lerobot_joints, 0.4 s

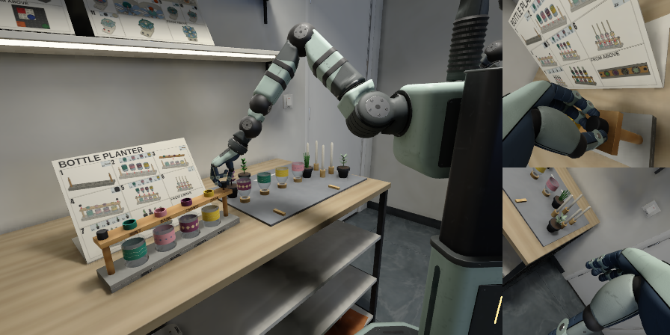R joints 170 -9 -46 121 -69 -34 -42, 389 -235 1132, 1 0 -100, 64 76 1, 81, tips 13 -10 103, 18 89 104, 3 90 105, -11 90 102. L joints 151 27 -73 122 -3 10 31, 158 636 942, 1 1 -100, 15 -99 -1, 12, tips 13 -26 104, 20 -52 105, 3 -50 105, -8 -28 56. Torso joints 711. Base. Camera -638 518 1218, 96 3 -28, 1 -100 -5
{"right_j1.pos": 169.5, "right_j2.pos": -8.5, "right_j3.pos": -45.5, "right_j4.pos": 121.0, "right_j5.pos": -68.7, "right_j6.pos": -33.8, "right_j7.pos": -41.7, "right_grip.pos": 100, "right_thumb_x.pos": 12.5, "right_thumb_y.pos": -10.3, "right_thumb_z.pos": 103.3, "right_index_x.pos": 17.7, "right_index_y.pos": 89.0, "right_index_z.pos": 104.3, "right_middle_x.pos": 3.3, "right_middle_y.pos": 89.6, "right_middle_z.pos": 105.3, "right_ring_x.pos": -10.5, "right_ring_y.pos": 89.9, "right_ring_z.pos": 102.2, "left_j1.pos": 151.2, "left_j2.pos": 26.6, "left_j3.pos": -73.4, "left_j4.pos": 122.3, "left_j5.pos": -3.0, "left_j6.pos": 9.6, "left_j7.pos": 31.1, "left_grip.pos": 15, "left_thumb_x.pos": 13.4, "left_thumb_y.pos": -25.9, "left_thumb_z.pos": 104.2, "left_index_x.pos": 20.3, "left_index_y.pos": -52.2, "left_index_z.pos": 105.3, "left_middle_x.pos": 3.2, "left_middle_y.pos": -49.6, "left_middle_z.pos": 105.3, "left_ring_x.pos": -7.8, "left_ring_y.pos": -27.5, "left_ring_z.pos": 56.3, "t1.pos": 710.7, "forward.pos": 0.0, "left.pos": 0.0, "turn_left.pos": 0.0}

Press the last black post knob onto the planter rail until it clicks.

{"right_j1.pos": 169.5, "right_j2.pos": -8.5, "right_j3.pos": -45.6, "right_j4.pos": 120.9, "right_j5.pos": -68.7, "right_j6.pos": -33.8, "right_j7.pos": -41.8, "right_grip.pos": 100, "right_thumb_x.pos": 12.5, "right_thumb_y.pos": -10.3, "right_thumb_z.pos": 103.3, "right_index_x.pos": 17.8, "right_index_y.pos": 89.0, "right_index_z.pos": 104.3, "right_middle_x.pos": 3.3, "right_middle_y.pos": 89.6, "right_middle_z.pos": 105.3, "right_ring_x.pos": -10.6, "right_ring_y.pos": 89.9, "right_ring_z.pos": 102.2, "left_j1.pos": 150.5, "left_j2.pos": 27.6, "left_j3.pos": -72.6, "left_j4.pos": 122.4, "left_j5.pos": -2.7, "left_j6.pos": 10.7, "left_j7.pos": 31.6, "left_grip.pos": 0, "left_thumb_x.pos": 15.4, "left_thumb_y.pos": -51.9, "left_thumb_z.pos": 93.2, "left_index_x.pos": 17.8, "left_index_y.pos": -39.1, "left_index_z.pos": 100.5, "left_middle_x.pos": 4.4, "left_middle_y.pos": -37.0, "left_middle_z.pos": 98.9, "left_ring_x.pos": -7.8, "left_ring_y.pos": -27.5, "left_ring_z.pos": 56.3, "t1.pos": 710.7, "forward.pos": 0.0, "left.pos": -0.1, "turn_left.pos": 0.0}
